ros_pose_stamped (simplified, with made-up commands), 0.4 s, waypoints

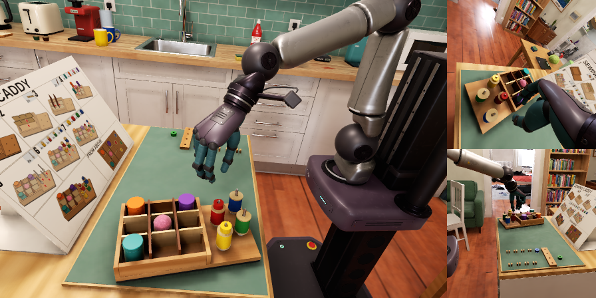R 490 186 985, 0 0 -100, 76 65 0, 29, tips 15 25 124, 23 68 125, 7 69 125, -10 40 66, -21 39 60. Base. Camera 551 626 1310, -13 -84 -52, -99 10 10
pose: {position: {x: 0.4898, y: 0.1860, z: 0.9848}, orientation: {x: 0.420, y: 0.907, z: -0.002, w: 0.001}}
gripper: {position: 0.0285}
thumb: {thumb_x: 0.0153, thumb_y: 0.0250, thumb_z: 0.1244}
index: {index_x: 0.0233, index_y: 0.0685, index_z: 0.1254}
middle: {middle_x: 0.0067, middle_y: 0.0686, middle_z: 0.1253}
ring: {ring_x: -0.0098, ring_y: 0.0405, ring_z: 0.0661}
little: {little_x: -0.0214, little_y: 0.0391, little_z: 0.0596}
base: {forward: 0.0000, left: 0.0000, turn_left: 0.000}

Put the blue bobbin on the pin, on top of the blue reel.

pose: {position: {x: 0.5077, y: 0.0303, z: 0.9453}, orientation: {x: 0.228, y: 0.974, z: -0.002, w: 0.000}}
gripper: {position: 0.0287}
thumb: {thumb_x: 0.0153, thumb_y: 0.0251, thumb_z: 0.1244}
index: {index_x: 0.0234, index_y: 0.0690, index_z: 0.1259}
middle: {middle_x: 0.0067, middle_y: 0.0685, middle_z: 0.1253}
ring: {ring_x: -0.0098, ring_y: 0.0404, ring_z: 0.0662}
little: {little_x: -0.0208, little_y: 0.0395, little_z: 0.0592}
base: {forward: 0.0000, left: 0.0001, turn_left: 0.000}
